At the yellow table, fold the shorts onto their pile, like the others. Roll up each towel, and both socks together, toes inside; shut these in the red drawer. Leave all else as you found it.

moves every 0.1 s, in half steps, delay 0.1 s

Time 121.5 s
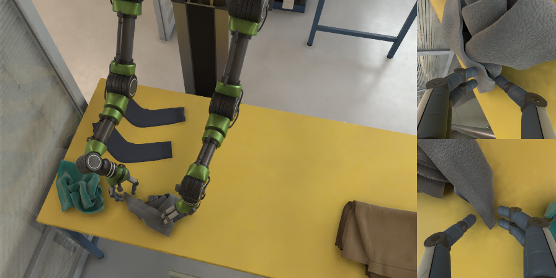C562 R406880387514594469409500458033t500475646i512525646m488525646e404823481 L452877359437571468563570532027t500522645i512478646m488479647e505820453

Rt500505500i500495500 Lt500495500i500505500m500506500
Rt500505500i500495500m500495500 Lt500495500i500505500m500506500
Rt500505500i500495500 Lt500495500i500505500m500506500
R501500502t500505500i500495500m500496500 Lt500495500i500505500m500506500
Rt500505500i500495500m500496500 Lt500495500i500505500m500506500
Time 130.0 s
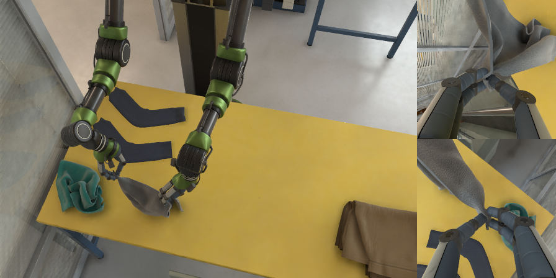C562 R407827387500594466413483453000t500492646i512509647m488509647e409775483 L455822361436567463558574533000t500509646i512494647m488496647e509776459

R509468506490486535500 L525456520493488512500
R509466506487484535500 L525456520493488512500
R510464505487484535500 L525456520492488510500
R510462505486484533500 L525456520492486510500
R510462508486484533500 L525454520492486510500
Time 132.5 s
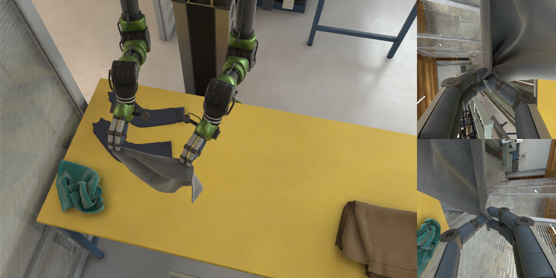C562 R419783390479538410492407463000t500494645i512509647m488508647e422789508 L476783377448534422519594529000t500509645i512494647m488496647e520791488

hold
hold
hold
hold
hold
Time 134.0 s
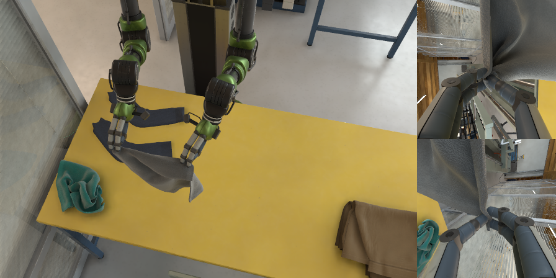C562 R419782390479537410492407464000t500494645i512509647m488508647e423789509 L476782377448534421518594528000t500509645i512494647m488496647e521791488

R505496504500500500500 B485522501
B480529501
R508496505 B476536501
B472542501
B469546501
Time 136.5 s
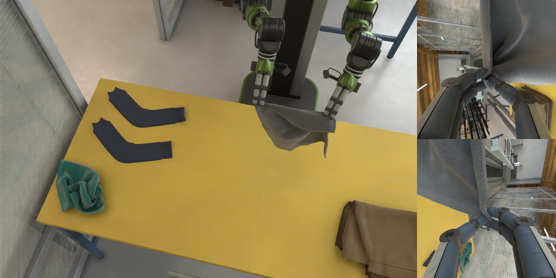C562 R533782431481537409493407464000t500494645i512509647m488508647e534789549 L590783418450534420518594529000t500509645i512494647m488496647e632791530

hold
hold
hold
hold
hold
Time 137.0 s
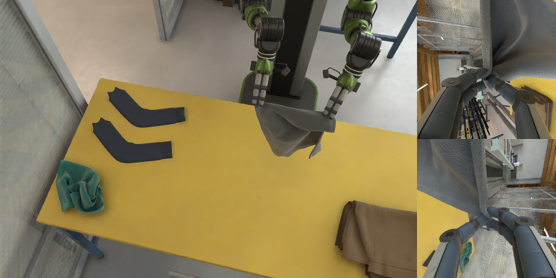C562 R533782431481537409493407464000t500494645i512509647m488508647e534789549 L590782419450533420518594528000t500509645i512494647m488496647e632791530

hold
hold
hold
hold
R501498502 L501498502
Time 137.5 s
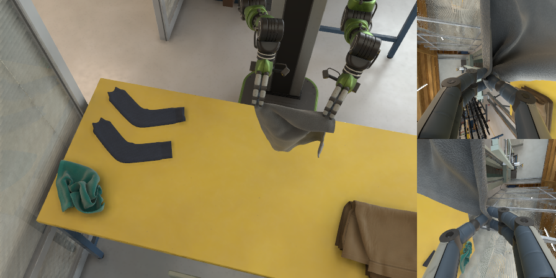C562 R533782431481537409493407464000t500494645i512509647m488508647e534789549 L590782418450534420518594528000t500509645i512494647m488496647e632791530

hold
hold
hold
hold
hold
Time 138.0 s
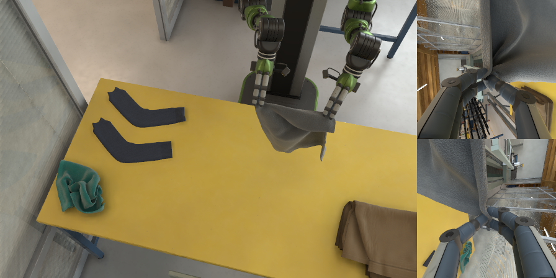C562 R533782431481537409493407464000t500494645i512509647m488508647e534789549 L590782418450534420518594529000t500509645i512494647m488496647e632791530

hold
hold
hold
hold
hold
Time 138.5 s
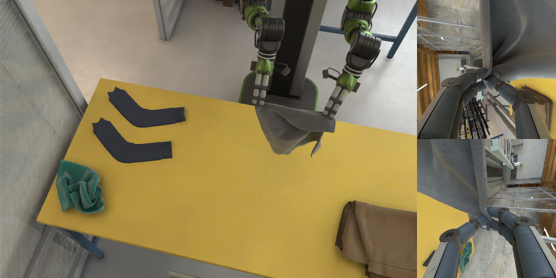C562 R533782431481537409493407464000t500494645i512509647m488508647e534789549 L590782419450534420518594529000t500509645i512494647m488496647e632791530

hold
hold
hold
hold
hold
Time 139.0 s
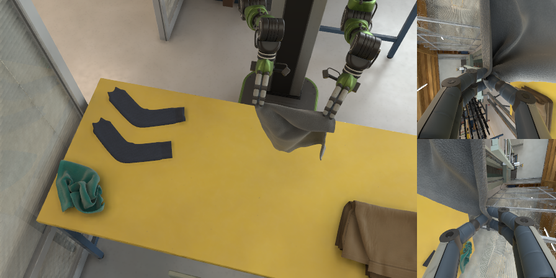C562 R533782431481537409493407464000t500494645i512509647m488508647e534789549 L590782419450534420518594529000t500509645i512494647m488496647e632791530

hold
hold
hold
hold
hold
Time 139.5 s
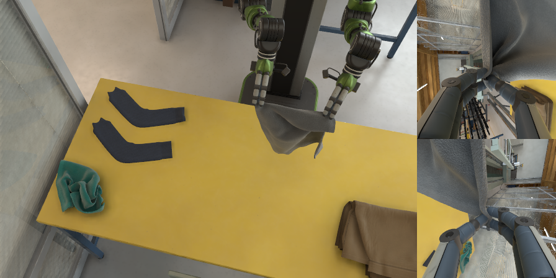C562 R533782431481537409493407464000t500494645i512509647m488508647e534789549 L590782419450534420518594529000t500509645i512494647m488496647e632791530

hold
hold
hold
hold
hold
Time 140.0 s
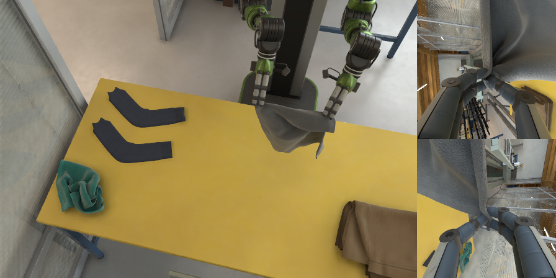C562 R533782431481537409493407464000t500494645i512509647m488508647e534789549 L590782419450534420518594529000t500509645i512494647m488496647e632791530

hold
hold
hold
hold
hold
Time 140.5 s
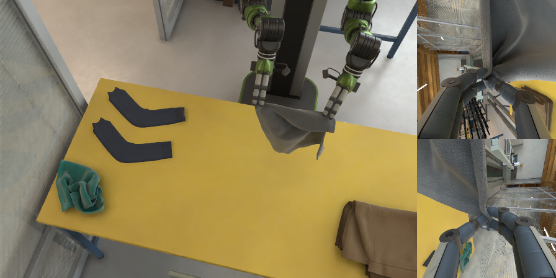C562 R533782431481537409493407464000t500494645i512509647m488508647e534789549 L590782419450534420518594529000t500509645i512494647m488496647e632791530

hold
hold
hold
hold
hold
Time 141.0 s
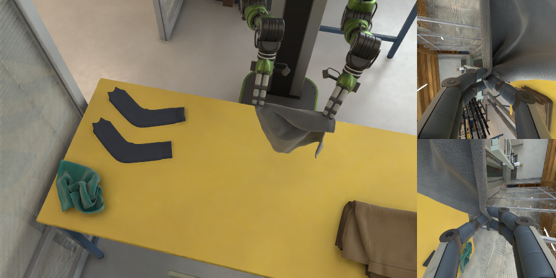C562 R533782431481537409493407464000t500494645i512509647m488508647e534789549 L590782419450534420518594529000t500509645i512494647m488496647e632791530

hold
hold
hold
hold
hold
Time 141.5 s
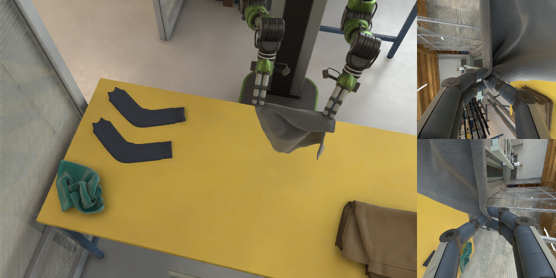C562 R533782431481537409493407464000t500494645i512509647m488508647e534789549 L590782419450534420518594529000t500509645i512494647m488496647e632791530

hold
R498500508 L501500509
R500500514498500501500 L501502513498500501500
R499500522496500500500 L501504521
R501500528 L501506528497498502500
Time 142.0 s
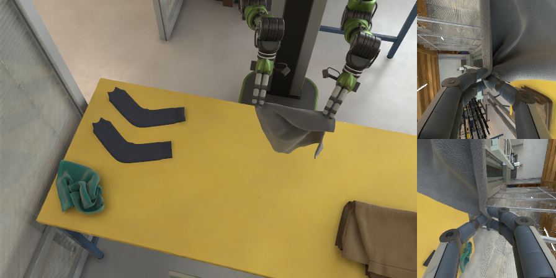C562 R533782431481537409493407464000t500494645i512509647m488508647e534790549 L590782419450533420517594528000t500509645i512494647m488496647e632791531

R501500535496502500500 L501508535497498502500
R503500538494502501500 L499510540495498503500
R503502546492502503500 L500514545495498503500
R503502550491502501500 L501514551493496504500
R503502557491502501500 L503516557493496504500
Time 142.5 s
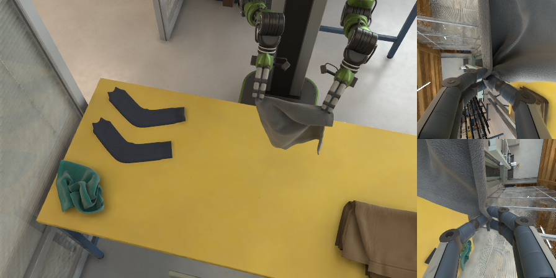C562 R533782438480533408494406468000t500495645i512509647m488508647e534792557 L590784426450530419515595526000t500509645i512494647m488496647e634793539

R506500562489502502500 L501518563493496504500
R506500567489500502500 L502520567493496504500
R506502567489500502500t500530480i500474486m500474486 L501520570493494504500
R506502567489500502500t500525485i500479489m500478489 L501522570490494504500
R507502568488502503500t500520489i500483492m500482492 L503522569490494504500
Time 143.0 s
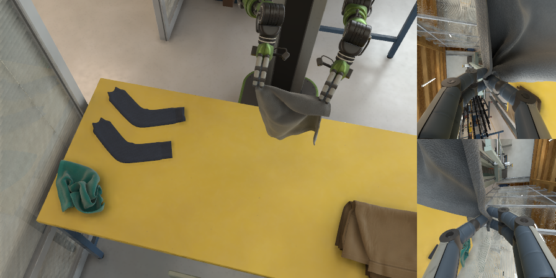C562 R534782452479526406494403475000t500495645i512509647m488508647e531794575 L590789440453524415511597522000t500509645i512494647m488496647e640794559

R507502568488502503500t500517492i500486494m500485494 L503524569493496504500
R507504568489502502500 L505522568493496504500
R507504568490500504500 L505524568493496504500
R507508568490500504500 L505524568492494503500
R509510567490500504500 L504526566492494503500
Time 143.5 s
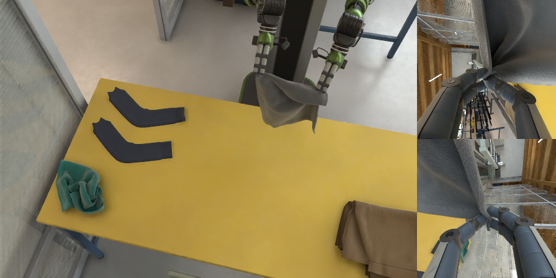C562 R535783464478519404496402482000t500494646i512509647m488509647e528794589 L590793452455519413508598517000t500509645i512494647m488496647e646792573

R508512566489500502500 L504526566493494504500
R508512561489500502500 L505524561493494504500
R507512557491500501500 L504524556
R507512550492500503500 L505522549495496503500
R506510543494500501500 L503520543497496502500
